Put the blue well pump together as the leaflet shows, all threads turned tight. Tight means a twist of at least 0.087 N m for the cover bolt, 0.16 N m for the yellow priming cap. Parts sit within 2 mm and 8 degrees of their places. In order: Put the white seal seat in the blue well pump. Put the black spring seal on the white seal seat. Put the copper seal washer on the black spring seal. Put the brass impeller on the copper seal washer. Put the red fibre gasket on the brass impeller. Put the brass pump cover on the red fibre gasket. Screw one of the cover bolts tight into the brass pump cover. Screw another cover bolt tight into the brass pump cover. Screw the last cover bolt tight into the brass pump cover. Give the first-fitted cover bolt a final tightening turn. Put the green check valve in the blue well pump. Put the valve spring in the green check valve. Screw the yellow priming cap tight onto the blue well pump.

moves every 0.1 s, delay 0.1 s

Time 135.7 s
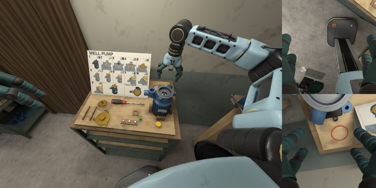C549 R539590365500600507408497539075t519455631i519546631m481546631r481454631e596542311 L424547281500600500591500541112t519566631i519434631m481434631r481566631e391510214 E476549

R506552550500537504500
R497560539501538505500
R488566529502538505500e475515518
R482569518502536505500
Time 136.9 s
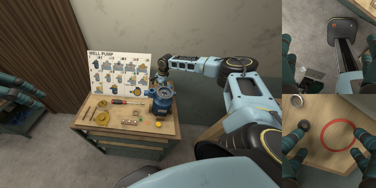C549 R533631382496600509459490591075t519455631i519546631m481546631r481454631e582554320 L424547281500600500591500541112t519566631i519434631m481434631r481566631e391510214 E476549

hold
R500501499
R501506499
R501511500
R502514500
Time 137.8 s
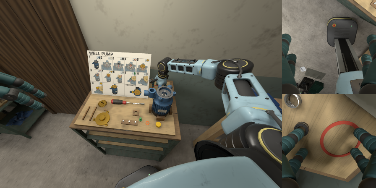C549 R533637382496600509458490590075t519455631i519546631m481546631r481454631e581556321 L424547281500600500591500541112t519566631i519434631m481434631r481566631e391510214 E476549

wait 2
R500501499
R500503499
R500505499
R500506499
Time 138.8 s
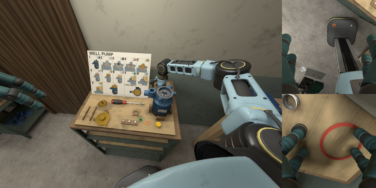C549 R533639382496600508459490590074t518455631i519546631m481546631r481454631e580557321 L424547281500600500591500541112t519566631i519434631m481434631r481566631e391510214 E476549

hold
Rt500499500
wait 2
R502499500
R503500503
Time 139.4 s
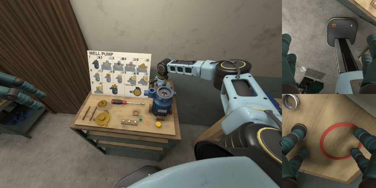C549 R533638382496600509458490590075t518454631i519546631m481546631r481454631e580557321 L424547281500600500591500541112t519566631i519434631m481434631r481566631e391510214 E476549

R504500505
R505500507
R505500508
R505500509
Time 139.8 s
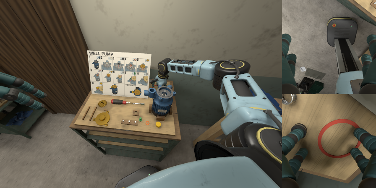C549 R534638384496600508459491591076t519454631i519546631m481546631r481454631e579557322 L424547281500600500591500541112t519566631i519434631m481434631r481566631e391510214 E476549

R504500507
hold
Rt500501501
R501500500
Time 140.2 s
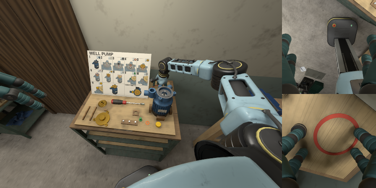C549 R535638386496600508458491590075t519454631i519546631m481546631r481454631e578558322 L424547281500600500591500541112t519566631i519434631m481434631r481566631e391510214 E476549

hold
Rt500501500
hold
R500497500
R500490500
R500484500
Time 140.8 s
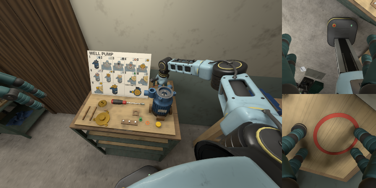C549 R535638386496600508459491591075t519455631i519546631m481546631r481454631e578557322 L424547281500600500591500541112t519566631i519434631m481434631r481566631e391510214 E476549

R500481499
R500483498
hold
hold
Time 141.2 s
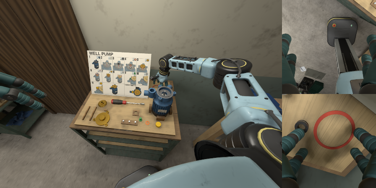C549 R535633386496600509459490590075t519455631i519546631m481546631r481454631e580556321 L424547281500600500591500541112t519566631i519434631m481434631r481566631e391510214 E476549

hold
hold
R500495499t500503497i500496496m500495494r500504495
R500491499t500511486i500487484m500483482r500514484
R501489498t500515482i500484482r500516482
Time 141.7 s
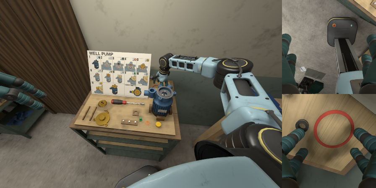C549 R535632386496600509459490590069t519457630i519543629m481542628r481457629e580555321 L424547281500600500591500541112t519566631i519434631m481434631r481566631e391510214 E476549

R502491496t500513485i500487485m500488486r500513485
R503495493500499499500t500509490i500491490m500492491r500509490
R504499490500498498500t500508495i500492494m500492495r500508494
R504502489500495496500t500508497i500492496m500492497r500508497
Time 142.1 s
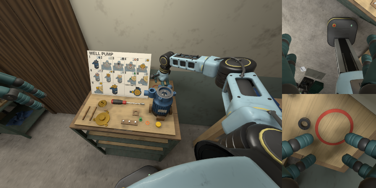C549 R536630385496600509458490590036t519474611i519527612m481526611r481474611e582554320 L424547281500600500591500541112t519566631i519434631m481434631r481566631e391510214 E476549

R504504488500492493500t500500499i500499499m500499499r500501499
R503505488500490491500t500504498i500495497m500494497r500506497
R504505487501488489500t500502499i500498499m500498499r500502499
R504505488501487489500t500504499i500495498m500496498r500504498
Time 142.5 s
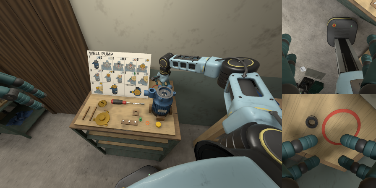C549 R537631382502600509450494587026t519479609i519521609m481520608r481480608e582554320 L424547281500600500591500541112t519566631i519434631m481434631r481566631e391510214 E476549

R504505488501487489500t500499501i500501501m500501501r500499501
R505506489501489490500t500501500i500498500m500498500r500502500
R505507490501492492500t500500501i500500501m500501501r500500501
R504505493501495495500
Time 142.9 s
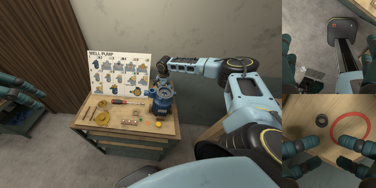C549 R539633379513599511439499579022t519481609i519519608m481518608r481481608e582554320 L424547281500600500591500541112t519566631i519434631m481434631r481566631e391510214 E476549

Rm500501501
hold
R500500498
hold
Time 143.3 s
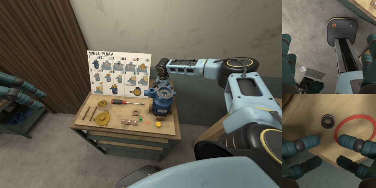C549 R540634378515598512436500577022t519481609i519519609m481519609r481481609e583554320 L424547281500600500591500541112t519566631i519434631m481434631r481566631e391510214 E476549

hold
R500510498e497500501
R500519497
R500526497
R501526498
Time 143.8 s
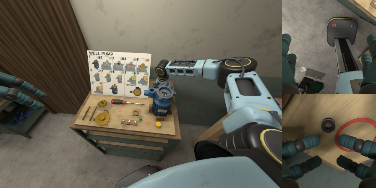C549 R539638377515598512436501577022t519481609i519519609m481519609r481481609e581555321 L424547281500600500591500541112t519566631i519434631m481434631r481566631e391510214 E476549

R500518499
R500510499
hold
hold
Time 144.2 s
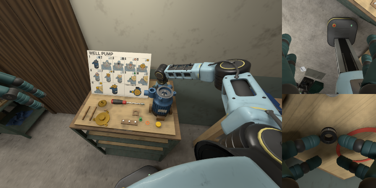C549 R539643377515598512436501577022t519481609i519519609m481519609r481481609e580557321 L424547281500600500591500541112t519566631i519434631m481434631r481566631e391510214 E476549

hold
Rt500505500i500495500m500495500r500505500
hold
Rt500505500i500495500m500495500r500505500
Rt500500499i500501500m500495500r500505500
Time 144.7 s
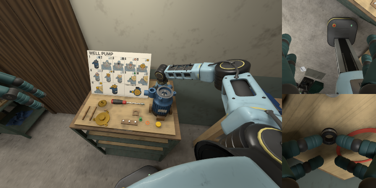C549 R539643377515598512436500577015t519485610i519516609m481515609r481485609e580557321 L424547281500600500591500541112t519566631i519434631m481434631r481566631e391510214 E476549

Ri500501500m500495500r500505500
Rm500495500r500505500
Rm500495500r500505500
R501501499m500495500r500505500
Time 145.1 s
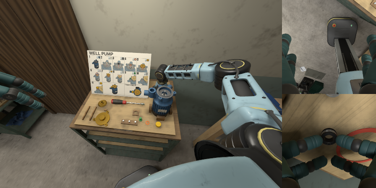C549 R540643377515598512436500577016t519484609i519517609m481509609r481491609e580557321 L424547281500600500591500541112t519566631i519434631m481434631r481566631e391510214 E476549

Rm500495500r500505500
Rt500502499i500495497m500497497r500503497
R500501499r500502497
Rt500503499i500495498m500497497r500502497
hold
Ri500497500
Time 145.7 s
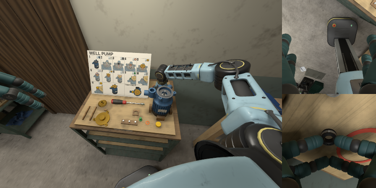C549 R540643377515598512436500577012t519486608i519514608m481506608r481494607e580557321 L424547281500600500591500541112t519566631i519434631m481434631r481566631e391510214 E476549

Rt500503499i500497499m500497498r500503498
Ri500496499r500504498
Rt500504498i500495498m500496497r500504497
hold
Ri500494497m500495496r500505496
Rt500505497i500493497m500494496r500506496
hold
R500499500t500506496i500492496m500493495r500507495
R500488500
R500475502t500507496i500491495m500492494r500508494
R499457508501504500500i500490494
R498444513500508500500t500507496i500488492m500491493r500509493
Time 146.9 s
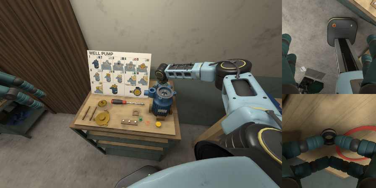C549 R540639378515598512436500577012t519487608i519515609m481506608r481495607e581555320 L424547281500600500591500541112t519566631i519434631m481434631r481566631e391510214 E476549

R497436515500514500500e493479503
R496433512500518500500t500507495i500486490m500490492r500510492e490475504
R496434503500520500500e494477502
R496437492500521499500t500508495i500485489m500489491r500511492e498477499
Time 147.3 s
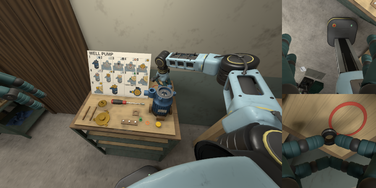C549 R539621382516598510448500586012t519487608i519515609m481505607r481495607e580548321 L424547281500600500591500541112t519566631i519434631m481434631r481566631e391510214 E476549

R498442478500522499500
R499448465500524499500t500509494i500484488m500488490r500512490
R499456454500524500500
R499463445499525500500t500510493i500483486m500487489r500513489
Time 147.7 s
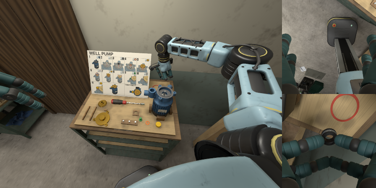C549 R538602376519598506470500595012t519487608i519515610m481505607r481495607e584542319 L424547281500600500591500541112t519566631i519434631m481434631r481566631e391510214 E476549

R499471438499524500500
R499478433499524499500i500482485m500486488r500513488
R498485432499522499500
R498492435499519499500t500511492i500481483m500485486r500514487
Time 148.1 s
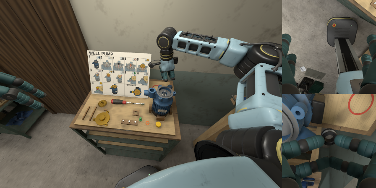C549 R537593357519598502495499600012t519487608i519515610m481505607r481495607e592541314 L424547281500600500591500541112t519566631i519434631m481434631r481566631e391510214 E476549

R498498446499514500500e515500489
R499502460499509500500
R500503475
hold
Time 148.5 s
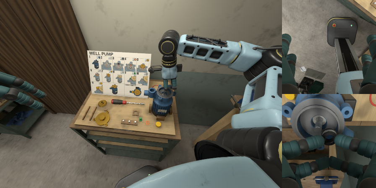C549 R537592341520598499510499599012t519487608i519515610m481505607r481495607e596542311 L424547281500600500591500541112t519566631i519434631m481434631r481566631e391510214 E476549

hold
hold
R500500498499500500500
hold
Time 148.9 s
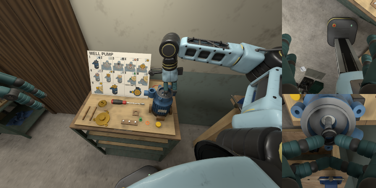C549 R537593339520598498511500599012t519487608i519515610m481505607r481495607e596542310 L424547281500600500591500541112t519566631i519434631m481434631r481566631e391510214 E476549

hold
R499502499
R498504498
R498506498
R499507498
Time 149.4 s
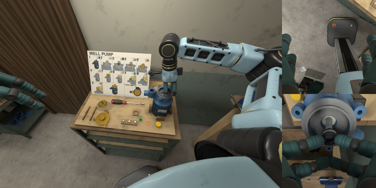C549 R536594339520598497511501599012t519487608i519515610m481505607r481495607e596542311 L424547281500600500591500541112t519566631i519434631m481434631r481566631e391510214 E476549

R500507499
R500507499
R500505499
hold
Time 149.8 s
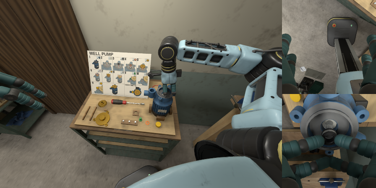C549 R536596339520598497511501599012t519487608i519515610m481505607r481495607e596543311 L424547281500600500591500541112t519566631i519434631m481434631r481566631e391510214 E476549

Rt500511493i500481482m500485487
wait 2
Rt500505497i500489492m500492494r500508494
Rt500500499i500500501m500500499r500501500
Rt500498500i500502500m500502500r500498500
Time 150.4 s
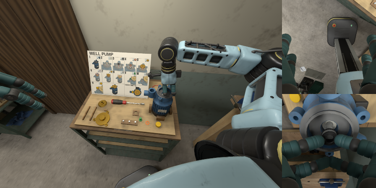C549 R536596339519598497511500599012t519487608i519515610m481506608r481495608e596543311 L424547281500600500591500541112t519566631i519434631m481434631r481566631e391510214 E476549

Rt500496500i500505500m500504499r500496499
hold
Rt500498500
Rt500501501i500499500m500506501r500493501
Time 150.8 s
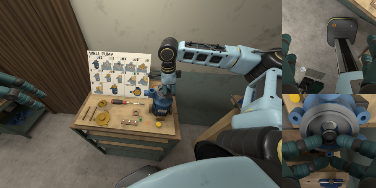C549 R536597339520598497511501599019t519483608i519518610m481509608r481492607e596543311 L424547281500600500591500541112t519566631i519434631m481434631r481566631e391510214 E476549

Rt500501501m500506501r500493501
R501498499501500504500m500505501r500494501
R503495499502500511500m500503501
R504494499502501513500i500499500r500498501
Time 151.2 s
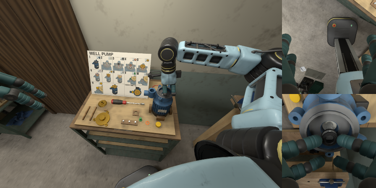C549 R536597339518598498511500599018t519484609i519517609m481515608r481485608e598543310 L424547281500600500591500541112t519566631i519434631m481434631r481566631e391510214 E476549

hold
R503497499501500506500
hold
hold
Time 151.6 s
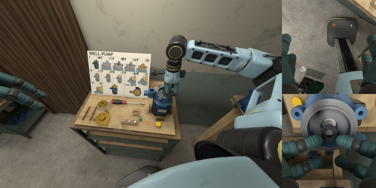C549 R537595339507600499512500599017t519484609i519517609m481516609r481484609e601545306 L424547281500600500591500541112t519566631i519434631m481434631r481566631e390510214 E476549

R500500499500500500500
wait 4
R500500498
hold
hold
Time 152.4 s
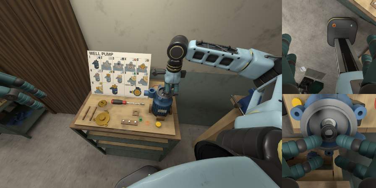C549 R537596339507600499512500599017t519484609i519517609m481516609r481484609e602545306 L424547281500600500591500541112t519566631i519434631m481434631r481566631e391510214 E476549

hold
Rt500504500i500496499m500497500r500504500
Rt500503499i500495497m500495498r500505498
Rt500503500i500497500m500497500r500503500
Rt500504498i500493496m500494496r500506496
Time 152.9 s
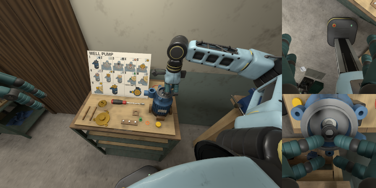C549 R537596339507600499512500599010t519487608i519513608m481513608r481487608e602545306 L424547281500600500591500541112t519566631i519434631m481434631r481566631e391510214 E476549

R500500499t500499501i500501501m500500501r500500501
R500502499t500499501i500501501
R500505499i500502502
R500507499
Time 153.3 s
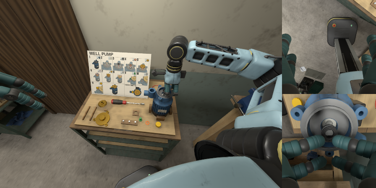C549 R537596339507600499512500599009t519487609i519512608m481512609r481488609e602545306 L424547281500600500591500541112t519566631i519434631m481434631r481566631e391510214 E476549

R500508499
R500508499t500500501
R500510500
R501511500i500502502
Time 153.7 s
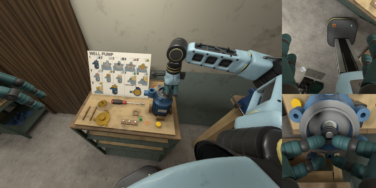C549 R537598339507600499511500599007t519488608i519511606m481512609r481488609e602546306 L424548281500600500591500541112t519566631i519434631m481434631r481566631e391510215 E476549

R501511500i500502503
R501510500i500503505
Rt500499502i500504505
Rt500499503i500504506
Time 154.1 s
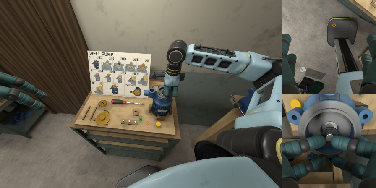C549 R537599340506600500511500599006t519488608i519510606m481512609r481488609e602546307 L424548281500600500591500541112t519566631i519434631m481434631r481566631e391510215 E476549

R501507500499500499500i500505506
Ri500505507
Ri500506507
Rt500498503i500506507
hold
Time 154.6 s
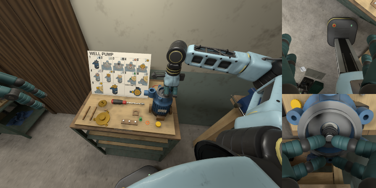C549 R537600340506600499511500599006t519488609i519511608m481512609r481488609e602546306 L424548281500600500591500541112t519566631i519434631m481434631r481566631e391510215 E476549

R501500500t500494503i500511507m500505501r500496501
R501489500t500493502i500512507r500495501
R501480500t500493501i500513506m500504500r500496500
R501475499t500499499m500501500r500499500
R500477498t500502498i500498497
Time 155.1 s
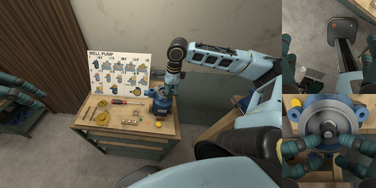C549 R537595339507600499511501599025t518482611i519522614m481517609r481484609e602545306 L424547281500600500591500541112t519566631i519434631m481434631r481566631e391510214 E476549

Ri500494496
Ri500494496
hold
hold
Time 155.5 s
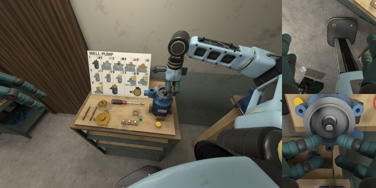C549 R537592339507600499511500599017t518484609i519517610m481516609r481484609e602545306 L424547281500600500591500541112t519566631i519434631m481434631r481566631e391510214 E476549

hold
hold
R499492498t500490501i500509501m500510501r500490501
R497485496t500479511i500522512m500522512r500477512
R489481490500499500500t500474520i500524521m500524521r500476521
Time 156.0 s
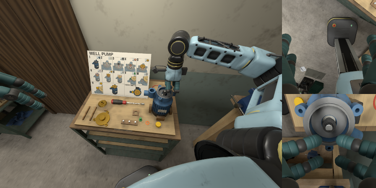C549 R537591339507600499511500599026t518478610i519521610m481521610r481479610e601544306 L424547281500600500591500541112t519566631i519434631m481434631r481566631e390510214 E476549

R479481481500497500500t500481518e488488509
R465486469500493499500i500512510m500512510r500488510e480484515
R454492460499488499500t500497503e471481520
R449502455499484499500
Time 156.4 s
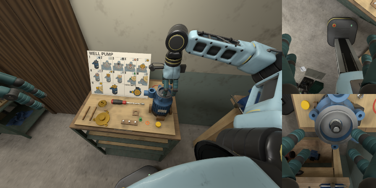C549 R530585333507600499507500600072t519455631i519543630m481543630r481457630e596540310 L424547281500600500591500541112t519566631i519434631m481434631r481566631e390510214 E476549

R450512454499482499500
R459523458499482499500
R469534463499482499500
R483546469499481499500
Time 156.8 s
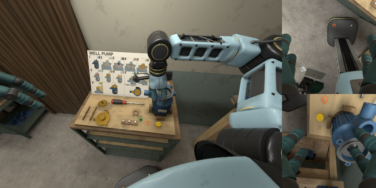C549 R515589320510600500489501599075t519454631i519546631m481546631r481454631e585537317 L424547281500600500591500541112t519566631i519434631m481434631r481566631e391510214 E476549

R494556475499479499500
R506564481499478499500e498523506
R515568486499478499500e505524502
R520570490499480500500e510526498
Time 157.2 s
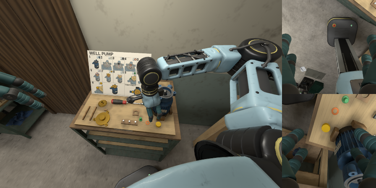C549 R513607313511599502467502595075t519454631i519546631m481546631r481454631e583543320 L424547281500600500591500541112t519566631i519434631m481434631r481566631e391510214 E476549

R521568493499481500500e510527497
R518559495499485500500e505522498
R512547497500490500500e502518500
R507530498
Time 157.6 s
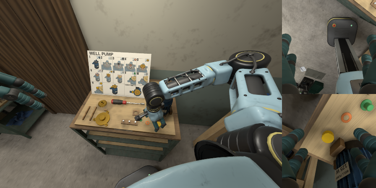C549 R519628311512599503450503586075t519454631i519546631m481546631r481454631e585550319 L424547281500600500591500541112t519566631i519434631m481434631r481566631e390510214 E476549

R503516498501497500500
hold
hold
R501500499500500500500
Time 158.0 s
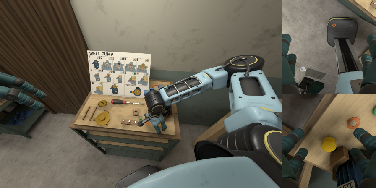C549 R520633311512599504447503585075t519454631i519546631m481546631r481454631e585552319 L424547281500600500591500541112t519566631i519434631m481434631r481566631e391510214 E476549

hold
R500501500
R500505500
R500511500
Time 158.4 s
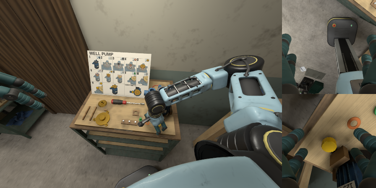C549 R520634311512599504447503585075t519454631i519546631m481546631r481454631e585552319 L424547281500600500591500541112t519566631i519434631m481434631r481566631e391510214 E476549

R501515499
R501515499
R501510499
hold
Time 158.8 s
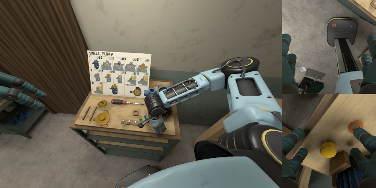C549 R520638311512599504447503585075t519454631i519546631m481546631r481454631e584554320 L424547281500600500591500541112t519566631i519434631m481434631r481566631e391510214 E476549

R500502499
hold
hold
hold
hold
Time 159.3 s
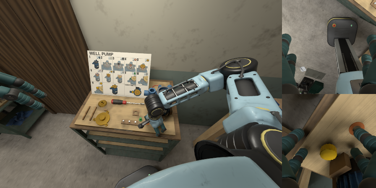C549 R520639311512599504447503585075t519454631i519546631m481546631r481454631e583554320 L424547281500600500591500541112t519566631i519434631m481434631r481566631e391510214 E476549

hold
hold
R500499500
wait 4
R501502499
R501504499
R501506499
R500506499
